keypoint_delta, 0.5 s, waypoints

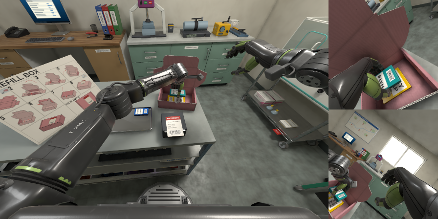R 264 202 412, -22 76 61, -25 -65 72, 52, tips 15 13 124, 21 81 125, 4 80 125, -12 81 122, -28 83 109. L 91 453 544, -1 100 0, -12 0 -99, 53, tips 16 -12 124, 21 -80 126, 4 -80 125, -12 -80 121, -28 -77 109. Base. Head 0 49. Camera 1385, 0 75 66, 100 0 0

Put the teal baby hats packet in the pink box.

R501500500499498504501504497t500500500i500500500m500500500r500500500l500500500 L502555503502501516499501486t500494499i500504500m500501499r500501500l500500500 B500500500
